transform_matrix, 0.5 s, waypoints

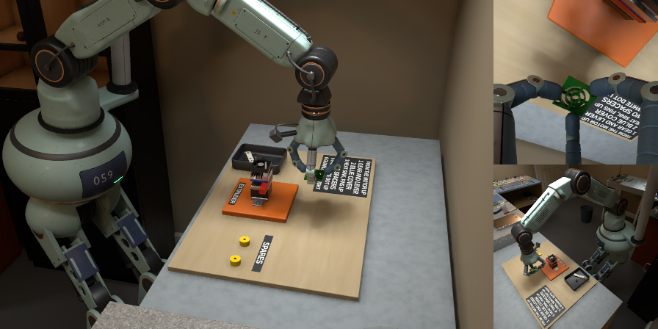R 571 187 101, 0 2 -100, -40 91 2, 39, tips 0 -26 133, 26 11 133, -26 11 133. Base. Camera 1110 -698 717, -56 67 -49, 78 63 -3
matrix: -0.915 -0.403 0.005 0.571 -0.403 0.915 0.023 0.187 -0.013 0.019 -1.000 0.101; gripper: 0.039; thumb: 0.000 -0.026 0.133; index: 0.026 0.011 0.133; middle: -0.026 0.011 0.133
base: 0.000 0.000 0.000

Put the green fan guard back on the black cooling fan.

matrix: -0.920 -0.392 0.013 0.484 -0.392 0.920 0.006 0.149 -0.014 0.000 -1.000 0.155; gripper: 0.024; thumb: 0.000 -0.020 0.130; index: 0.005 0.006 0.122; middle: -0.005 0.007 0.122
